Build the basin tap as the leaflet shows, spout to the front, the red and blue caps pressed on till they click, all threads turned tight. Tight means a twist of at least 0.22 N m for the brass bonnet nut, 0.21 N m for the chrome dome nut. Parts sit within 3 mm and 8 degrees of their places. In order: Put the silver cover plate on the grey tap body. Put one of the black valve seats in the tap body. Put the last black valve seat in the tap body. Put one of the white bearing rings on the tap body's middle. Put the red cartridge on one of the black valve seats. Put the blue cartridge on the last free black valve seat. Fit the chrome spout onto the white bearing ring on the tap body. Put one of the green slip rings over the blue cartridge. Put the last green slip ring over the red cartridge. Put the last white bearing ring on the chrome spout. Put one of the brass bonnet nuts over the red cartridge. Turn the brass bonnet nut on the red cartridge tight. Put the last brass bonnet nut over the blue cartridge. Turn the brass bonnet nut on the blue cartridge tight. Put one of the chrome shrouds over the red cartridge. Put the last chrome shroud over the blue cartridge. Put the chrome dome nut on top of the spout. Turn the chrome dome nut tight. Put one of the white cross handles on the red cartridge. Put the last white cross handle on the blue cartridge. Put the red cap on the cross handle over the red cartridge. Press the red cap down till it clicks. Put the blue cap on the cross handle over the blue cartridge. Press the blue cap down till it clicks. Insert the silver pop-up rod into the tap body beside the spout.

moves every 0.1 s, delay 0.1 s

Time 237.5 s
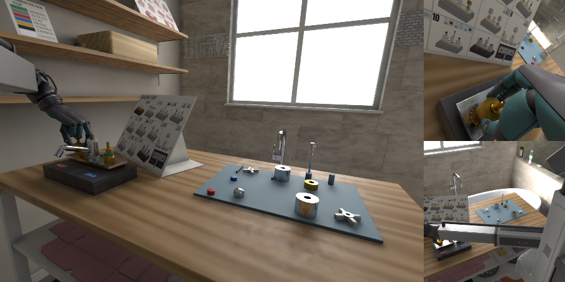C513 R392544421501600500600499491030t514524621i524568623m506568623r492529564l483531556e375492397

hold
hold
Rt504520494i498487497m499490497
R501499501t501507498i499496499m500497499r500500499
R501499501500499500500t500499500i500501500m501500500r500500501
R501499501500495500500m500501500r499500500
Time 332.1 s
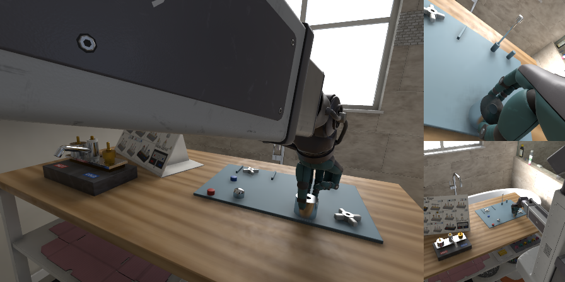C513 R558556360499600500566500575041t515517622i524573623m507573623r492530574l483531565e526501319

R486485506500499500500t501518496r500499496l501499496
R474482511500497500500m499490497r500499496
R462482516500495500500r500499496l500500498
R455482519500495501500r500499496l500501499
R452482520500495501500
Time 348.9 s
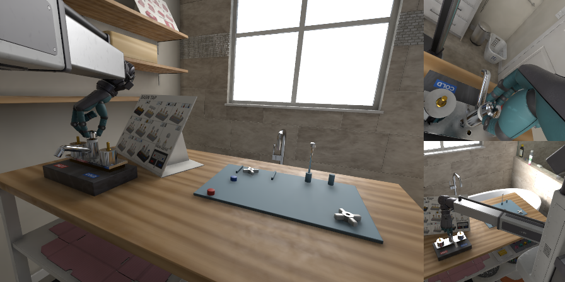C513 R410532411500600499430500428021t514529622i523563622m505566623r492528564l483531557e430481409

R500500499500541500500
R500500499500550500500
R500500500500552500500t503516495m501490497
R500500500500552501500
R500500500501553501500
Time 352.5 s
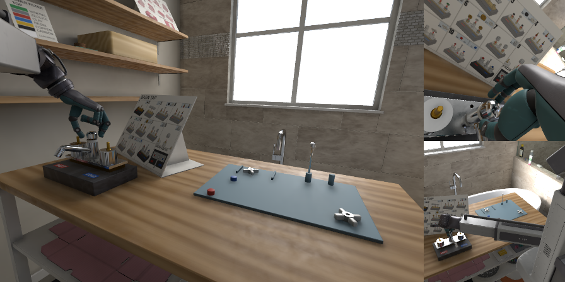C513 R409532412500600499578501563037t515521622i524574623m506573623r492529570l483531562e398481370

R502499500501448501500r499501503l500500502
R502499500501448501500r500501504l500501506
R502499500501448501500r500501503l500501502
R502499500501448501500r500501502l500501502
R502499501501448501500l500501502
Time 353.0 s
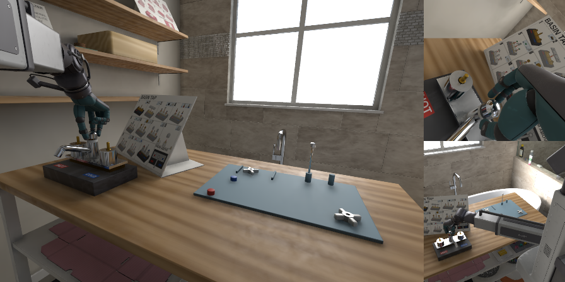C513 R409532411501600499481502598037t515522622i524573623m506573623r491531577l482532568e423481361

R502499501500448501500l500501503
R502499501500447501500
R502499501500447501500
R502500501499448501500t500502500i500499500m500497500l500500501
R502500502499448501500t500506500i500495500m500494500
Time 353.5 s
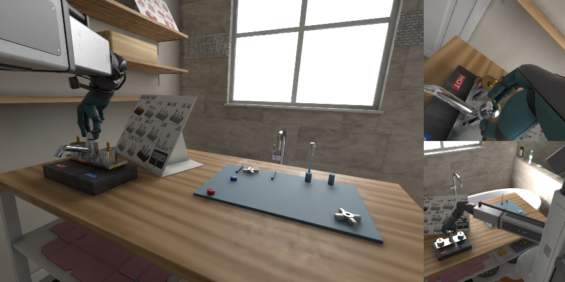C513 R409532411501600499408502539036t515522622i524573623m506573623r491532578l482533570e438481379

R502499502499448501500m500494500
R501499501499448501500t500505500i500495500m500494500
R501499501499448501500t500505500i500495500m500494500
R501500501499447500500t500500499i500495500m500499500
R501499501499451500500t500500499i500495499m500500499
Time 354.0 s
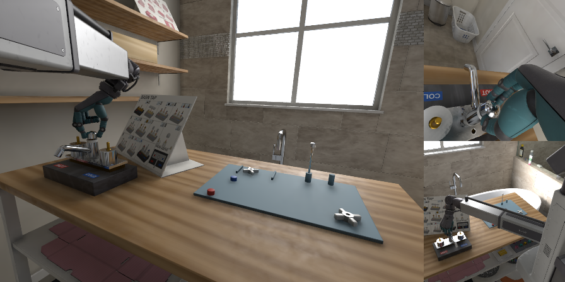C513 R409532412501600500416501446024t516527623i524566623m506566624r491532578l482532570e433481404

R501499500498470500500t499508498i499497499m500494498
R501499500499494500500t501521494i498492498m500488496r500499496l501499497
R502499500500521500500t503530488i498486496m499485494
R502499500500541500500t503524491i498489497m499488495r500499496l502499496
R501499500500550500500t504525491i498488497m499487495r500499496l502500496
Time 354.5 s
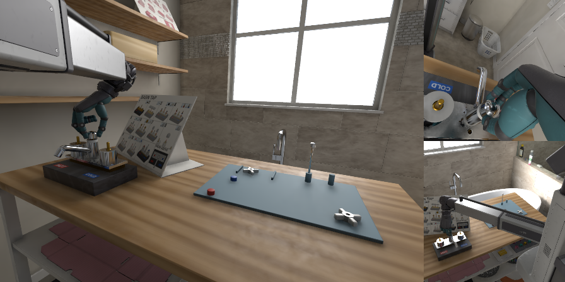C513 R409532412501600499413500451021t514529622i524565623m506564623r492531575l483531567e434481404

R501499500500552501500t505527489i498486497m500485494r500499496l502500496
R501499499500553501500t505530487i498485496m500484493r500499496l501499496
R501499499501552500500r500499496l500499496
R501499499501552500500r500499496l500499496
R501499499501552500500t506530487r500499496
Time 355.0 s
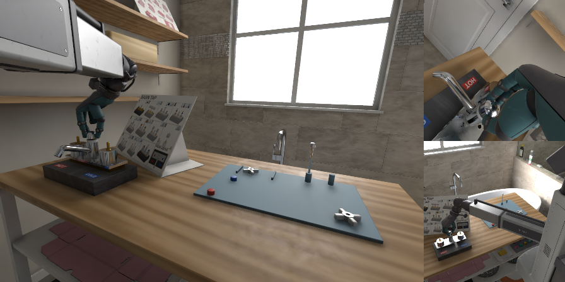C513 R409532412500600498411501545020t514529622i524564623m507564623r492529569l483530560e438481378

R501499499501552500500r500499496l501501498
R500499499501552500500
R500499499501552500500t506530487r500500496l500501499
R500499499501552500500
R499499499501552500500
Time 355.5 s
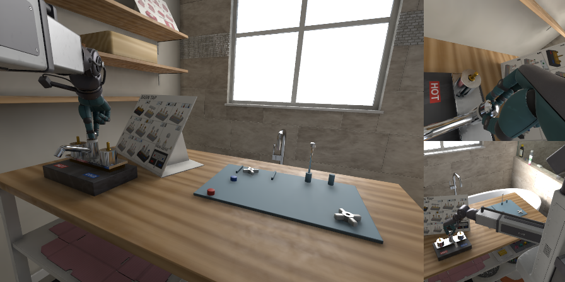C513 R409532412499600498487502599020t514529622i525565623m507564623r492528565l483531557e423481361

R499499500501552499500
R499499500501552499500
R499499501500552499500
R500499501500552499500
R500499501500552499500
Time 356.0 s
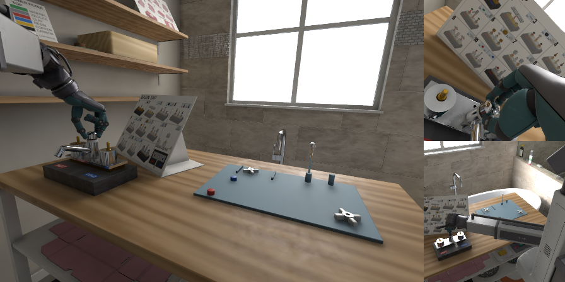C513 R409532411500600500575500566020t514529622i525565623m507564623r492528565l483531556e401481367

R500499501500553500500t507529487i497484496r500501498
R500499502500553500500
R500500502499552499500
R501500502499548500500
R501499502499530500500
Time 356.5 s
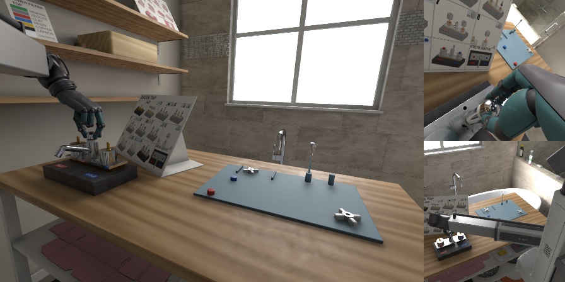C513 R409532411500600500599500485020t516530622i524565623m507564623r492529564l483531556e391482386

R501499502499511500500
hold
hold
Rt504522492i497487497m499487495
R501499502500499500500t501508498i499496499m500496498r500500499
R501499502500498500500t500499500i501500500m500501500r500499500l500500499
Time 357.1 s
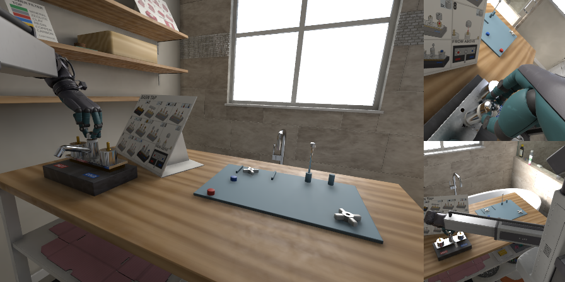C513 R409532411501600500595499467021t516529622i524566623m506564623r492529564l483531556e391482393

R501499501500495500500i501500500r499500500l500500499
R502500501500477500500t500499500i500501500r500501500l500500501
R501500501500458500500m500501500r500501500l500500501
R501499500500450500500t500498500i500503500m500502500
R500499500500448500500t500494499i500506500m500506499r500500503l500500502
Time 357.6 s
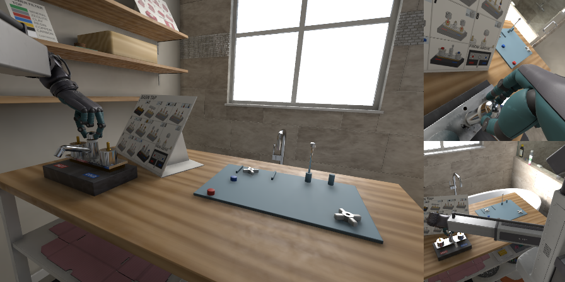C513 R409532412500600500600500501026t515527622i525567623m506567624r492529564l483531556e391482384

R501499500500448500500t500493499m500506499r499500507l500499506
R501499500501448500500t500496500i499503500r499501506l500500510
R501499499501448501500t500499500m500501500r499502508l500501506
R502500499501448501500t500501500r500502507l501500505
R502500500501448501500r500501504l500500504
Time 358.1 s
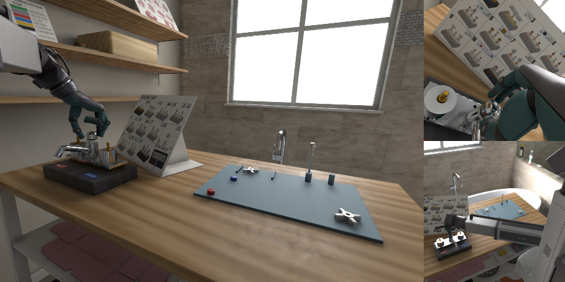C513 R409532411501600499547501588038t515521622i524573623m506573623r491531574l482531565e410481361

R502499500500449501500r500500502l500501505
R502499500500449501500r500500501
R502500501500448501500l500501502
R502500501500448501500
R502499501500449502500l500501501
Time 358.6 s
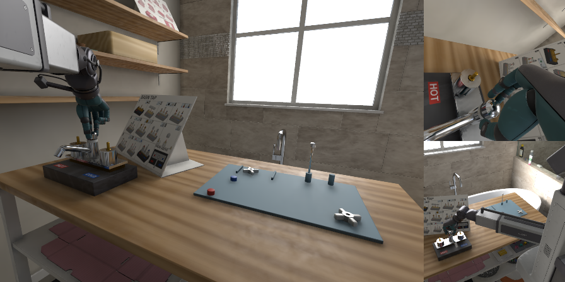C513 R409532411502600499454502589037t515522622i524573623m506573623r491531578l482532570e431481365

R501499501499448502500
R501500501499448501500t500501500i500494499m500498500
R501500501499447501500t500504500i500491499m500495500
R501499501498447501500t500504500i500493500m500495500
R501499501498448501500t500504500m500495500
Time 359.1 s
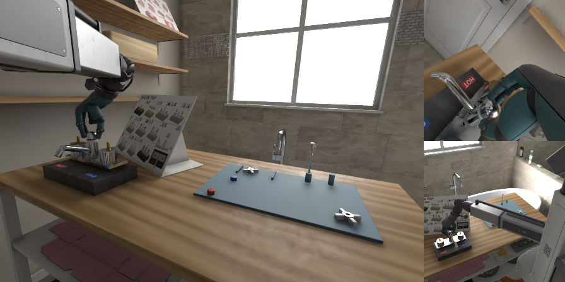C513 R409532411501600500402501521032t515523622i524568623m506571623r492531578l482532570e439481384

R501499501498448501500t500504500i500503500m500495500
R502500501499448500500t499500500i500503500m500495500
R501499501499451500500t499499500m500495500
R501499500498470500500t501510498i499491499m500495498r500500498l501500499
R502499500498494500500t502521493i498485497m500490495r500499496l501499496
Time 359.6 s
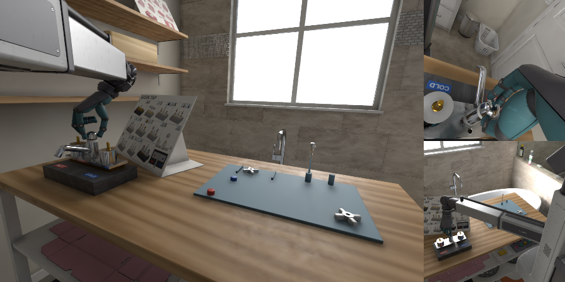C513 R409532412500600501427500432026t515526622i524569623m506565624r492531578l482532570e430481408

R503499499499521500500t503529488i498481495m499486493
R502499499500542499500r500499496l501499496
R502499500500551500500t506527489r500499496l502500496
R502499500500553501500i496484496r500499496l502500496
R502499499500553501500t509526488r500499496l501500496
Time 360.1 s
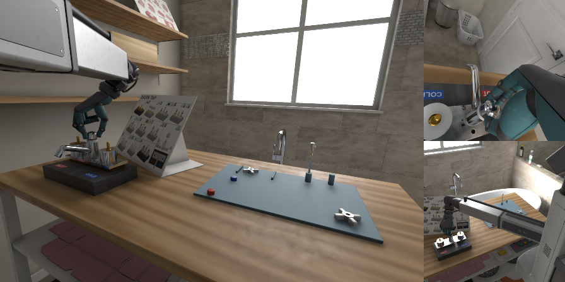C513 R409533412501600499405501468019t511529621i525564623m505563622r492530573l483531564e436482399

R501499499500553500500r500499496l500499496
R501499499500553500500r500499496l500499496
R501498499501553501500r500499496l500500497
R501498498501553501500t509527489i498484495r500500496
R501498498501553500500
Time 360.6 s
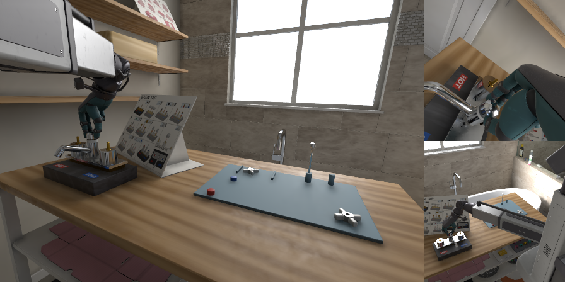C513 R409533412500600498420501560020t512529621i524565623m505562622r492528568l483530558e437482373

R500498499501553500500i497483495m500488495r500500497
R499498499501553500500
R499498499501553500500
R499498500501552500500
R498498500501552500500
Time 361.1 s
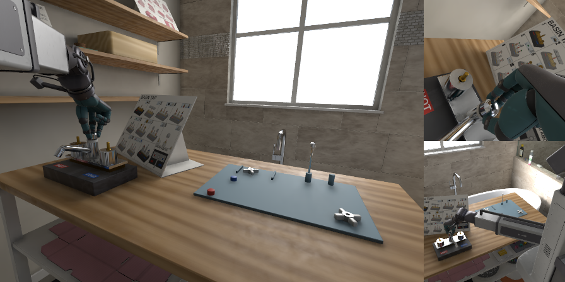C513 R409533411500600499516501599020t514530621i523566623m505562622r492528565l483531557e414482360

R498499501501553500500
R499499501501553500500
R499498502500553500500
R500499502500553500500t506526489i498481495m501489495r500501498
R500499502500553500500
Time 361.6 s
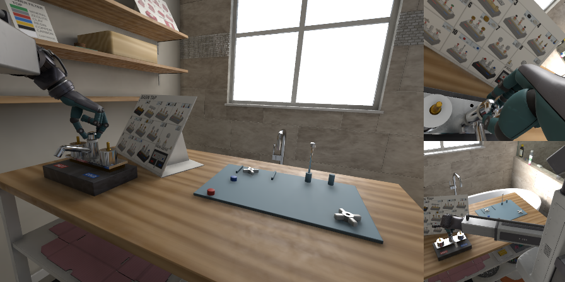C513 R409533411500600500591500542020t514530621i523566623m505562622r492528565l483531557e395482375

R500499502500553500500
R500499503500550500500
R501499503499531500500
R501499503499511500500
hold
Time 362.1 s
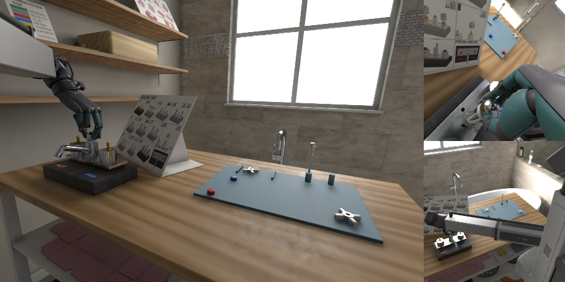C513 R409533411501600500595499469020t513530621i524565623m506563622r492529564l483531557e391482393

hold
Rt507520492i497486496m499491496
R501499502501499500500t502507498i499495499m500497499r500500499
Rt500499500i500501500m500501500r500499500
R502499502501496500500r499500500
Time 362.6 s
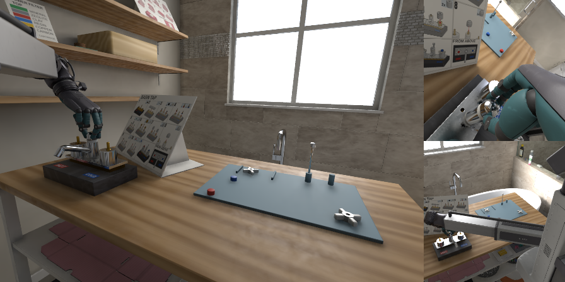C513 R409533411501600499595499469021t513529621i524566623m506563622r492529564l483531557e391482393

R502499502500478501500m500501500r500501500
R501499501500459501500t501500500i500501500r500500499
R501499500500450500500t500498500i500503500m501502500r500500499
R500499500501448500500t500494500i500507500m501506500r500500503l500500503
R500499500501448501500t501493500i500505500m501507500l500500505
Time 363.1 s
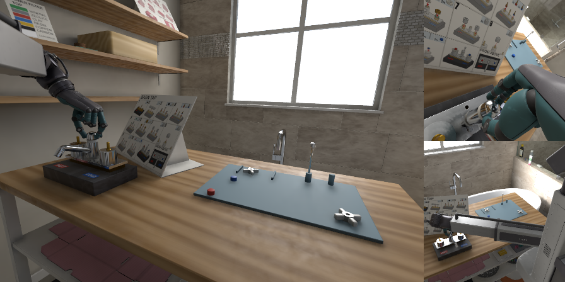C513 R409533412500600499596500529028t513526621i524569623m506568623r492529565l483531557e395482375

R501499500501448501500t501496501m500504500r499501509l499501510
R501500500501448500500t501500501l499501506
R502500499501448500500t501501500r499501506
R502500499500448501500t501501500l500501502
R502499500500449502500r500501503l500501505
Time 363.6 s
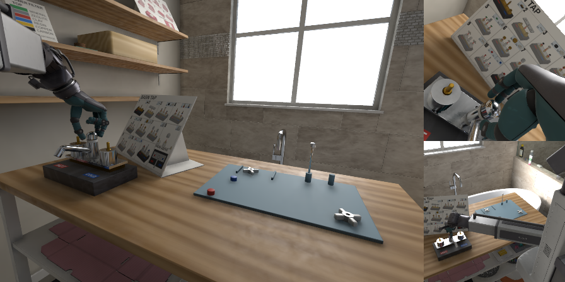C513 R409533411501600499529501596037t515522622i524573623m507573623r491530575l482532565e414482360

R502499501500449502500
R502500501500448502500l500500502
R502500501500448502500l500500501
R502499501500448502500
R501499501500448501500l501500501
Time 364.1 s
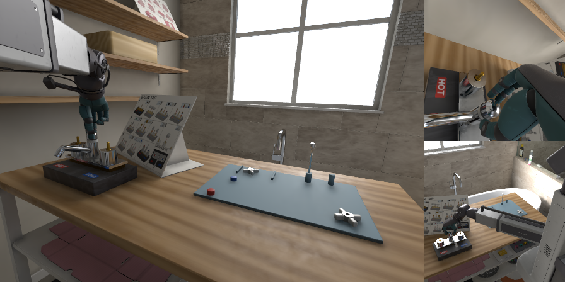C513 R409533411501600499437502578037t515522622i524573623m507573623r491531578l482532570e434482369

R501500501499448501500t500502500i500495500m500498500
R501500501498448501500t500505500i500491500m500495500
R501499501498448501500t500505500i499491500m500495500l500500501
R501499500498449501500t500505500i499492499m500495500
R501499500498449501500t500505500i500498500m500495500
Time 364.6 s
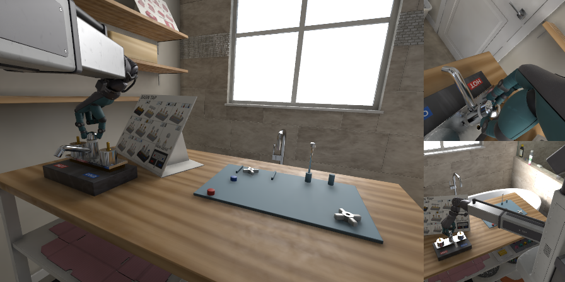C513 R409533411501600500400501491026t515526622i524566623m507568623r492531578l482532570e438481394

R501499501498448501500t500500499m500495500
R501499501498451500500t499502499i500497499m500499499
R501499501498470500500t500513496i499491498m499495498r500500498l501500499
R502499501499494500500t502524492i498485497m499490496r500499496l501499497
R502499500499521500500t503530488i497481495m499486494l502499496
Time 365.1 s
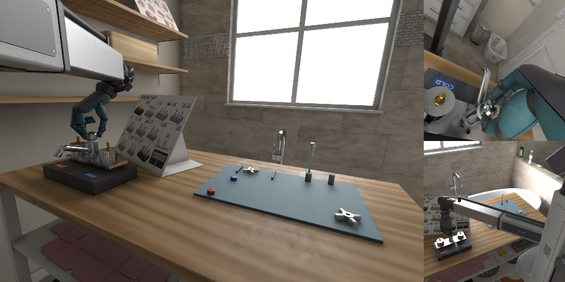C513 R409533412500600500432500426023t515527622i524565623m506565623r492531578l482532570e429482409

R502499500499541500500t503521492i497484496m500491496r500499496l502499496
R502499499500550500500t505523491m500490496r500499496l502500496
R501499499500553500500t506525490i496483495m500488495r500499496l501499496
R501499500500553501500t507528488i496481495m500487495r500499496l501499496
R501499500500553501500r500499496l501500496
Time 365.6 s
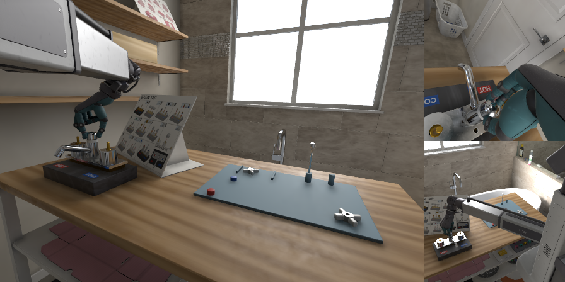C513 R409533412501600499400501497020t513529622i524564623m506564622r492529572l484530563e439482389

R501499499501553500500t508528488r500499496
R501499499501552500500t508529487r500499496
R501499499501553500500r500499496l500500498
R501499499501552501500
R501499499501552501500
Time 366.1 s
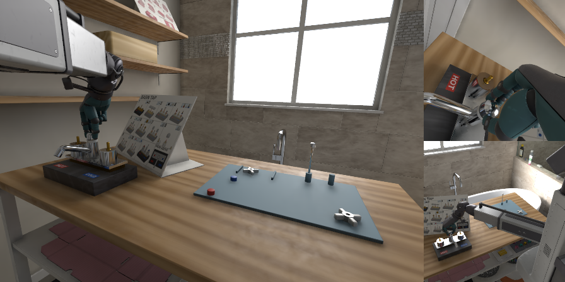C513 R409533412500600498442502581020t514529622i524564623m506563622r492528567l484530558e431482365

R500499499501552500500
R499499499501552500500t508529487r500501498l500501500
R499499499500553500500
R499499500500553500500
R500499500501553499500r500501498
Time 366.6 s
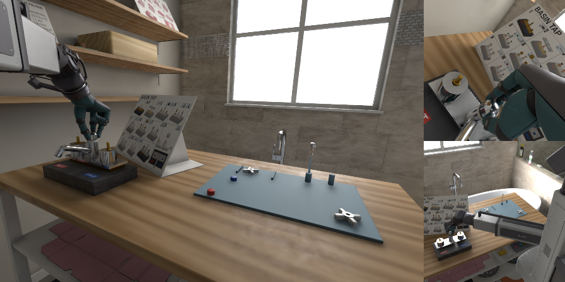C513 R409533412499600499535501594020t514529622i524564623m506563623r492528565l483531557e410482361

R499499500500553499500
R499499501500553500500
R500499501500552500500
R500499501500553500500
R500499501500553500500
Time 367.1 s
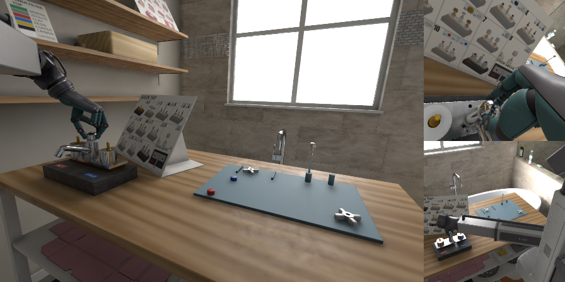C513 R409533411500600500594500533020t514529622i524564623m506563622r492529564l483531557e395482375

R500499502499549500500
R500499502499530499500t509529487i497481494
R500499502499511499500
hold
hold
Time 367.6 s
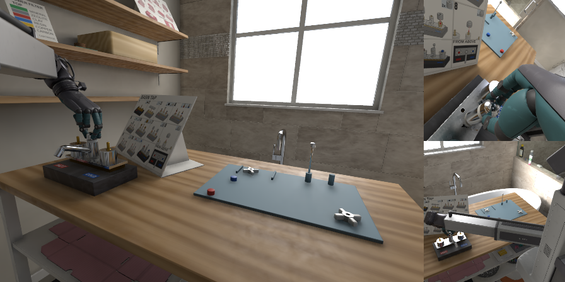C513 R409533411501600500595499468020t515529622i525565623m506563623r492529564l483531557e391482393

Rt506522492i497484496m499491496
R501499502500499501500t502508498i499495499m500497499
Rt500499500i500501500m500501500r500499500
R501499502501495500500r500499500
R501499502501478500500t500499500r500500499
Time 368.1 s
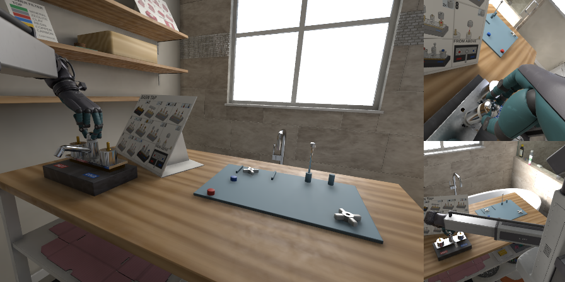C513 R409533411500600499595499470024t515528622i525567623m506565623r493529565l483531557e391482393

R501500501500459500500i500501500m500500499r500501500
R501500500500450500500t501497500i500503500m501501500
R500499500500448500500t501494500i500506500m501505500r500500503l500500503
R500499500500448500500t500494500i499505500m500507500r499499505l499500505
R501499499501448501500t500497500m500505500r499502509l499501509
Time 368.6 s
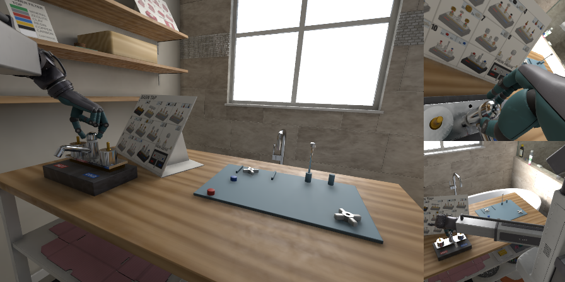C513 R409533412501600499583500556035t515522622i525572623m507571623r492529568l483531559e398482370

R502500499501449501500r499502508l500500505
R502500499501449501500l500500503
R501500500500448501500t500501500r500501504l500501505
R502499500500448501500l500501506
R502499500501449501500
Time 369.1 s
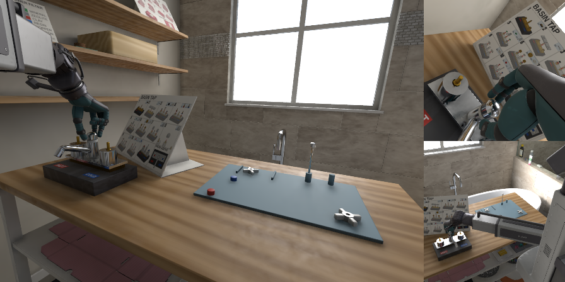C513 R409533411501600499500501600037t515522622i524573623m507573623r492531577l482532569e419482360

R502500501500449502500
R502500501499449502500
R502500501499449502500
R502499501499448501500
R501499501499447501500t500502500i500495500m500498500
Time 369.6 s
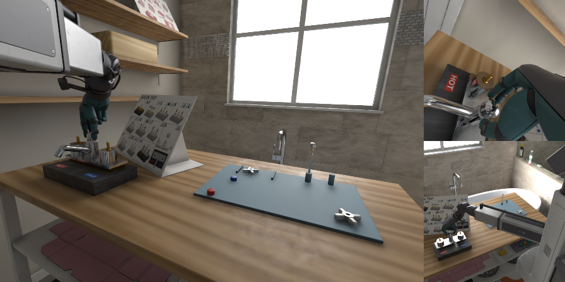C513 R409533411502600500418502557036t515522622i524573623m507573623r492531578l482532570e437482374

R501500501499448502500t500505500i500491500m500494500
R501500501498448501500i500491500
R501499500498448501500t499504500i500492499m500494500
R501499500498448501500t499504500i499497500m500494500
R501500501498447500500t500499500m500494500
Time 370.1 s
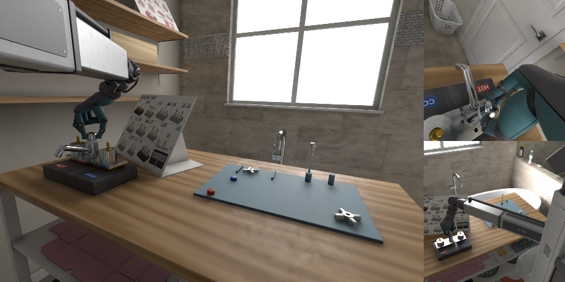C513 R409533411500600501407501464024t515526622i524565623m507566623r492531578l482532570e436482399

R501499501498451500500t500506498i499495499m500497499
R501499501498470500500t501518494i499488497m499493496r500499496l501500498
R502499500498494500500t502528489i498482495m499489494l501499496
R502499500499521500500t503529488i497481495m499487494r500499496l502499496
R502499500499542500500t504526490i497483496m500490496r500499496l502499496
